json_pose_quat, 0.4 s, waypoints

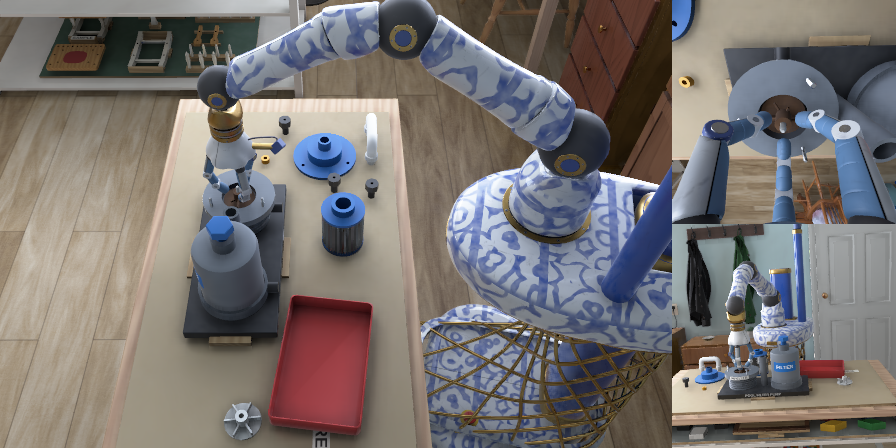R 651 42 930, 1 0 -100, 30 95 0, 32, tips 0 -25 147, 21 12 147, -21 12 147. Base. Camera 268 817 1874, 14 -60 -78, -97 -23 0
{"arm": {"position": [0.651, 0.042, 0.930], "rotation": [0.003, 0.153, 0.988, 0.000], "gripper": 0.032, "thumb": [0.000, -0.025, 0.147], "index": [0.021, 0.012, 0.147], "middle": [-0.021, 0.012, 0.147]}, "base": [0.000, 0.000, 0.000]}

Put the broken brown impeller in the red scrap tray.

{"arm": {"position": [0.651, 0.042, 0.919], "rotation": [0.004, 0.153, 0.988, 0.000], "gripper": 0.028, "thumb": [0.000, -0.021, 0.147], "index": [0.018, 0.011, 0.147], "middle": [-0.018, 0.010, 0.147]}}
